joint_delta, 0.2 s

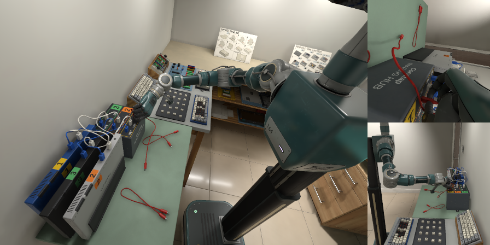R joints 15 60 -24 93 115 -42 -132, 568 -269 163, 81 14 -57, -16 99 1, 1, tips 15 35 106, 18 55 109, 7 45 63, -10 43 56, -22 42 51. Torso joints 793. Base. Camera 440 329 716, -14 -72 -68, -99 4 16

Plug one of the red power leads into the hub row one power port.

R497498500495501497495499t504514493i504485490m500500500r500500500l501499500 B500500500
